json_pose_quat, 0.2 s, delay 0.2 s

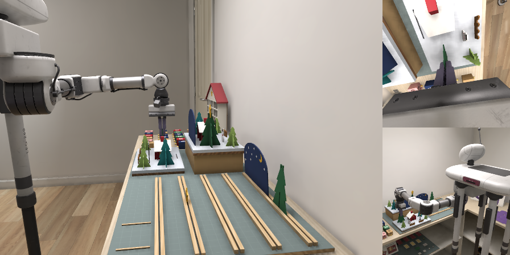R 599 373 112, 0 0 -100, -100 1 0, 3. Base. Camera 571 -772 334, 13 98 -17, 99 -14 -1
{"arm": {"position": [0.599, 0.373, 0.112], "rotation": [0.001, 0.704, -0.710, -0.001], "gripper": 0.003}, "base": [0.000, 0.000, 0.000]}

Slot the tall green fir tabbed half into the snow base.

{"arm": {"position": [0.599, 0.373, 0.106], "gripper": 0.000}}
